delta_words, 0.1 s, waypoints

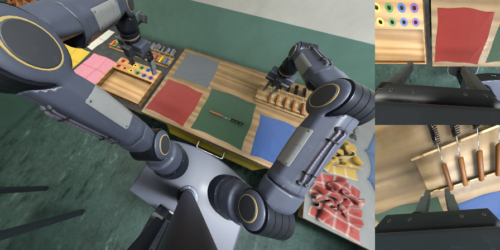R 443 562 452, 0 100 0, 77 0 -63, 32. L -196 410 459, 0 100 0, 87 0 -50, 110. Base. Head 30 66. Camera 1464, 0 92 40, 100 0 0

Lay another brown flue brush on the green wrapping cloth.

R right 27 down 1 away 12 ccw 9 L right 0 tipaway 0 B500500500
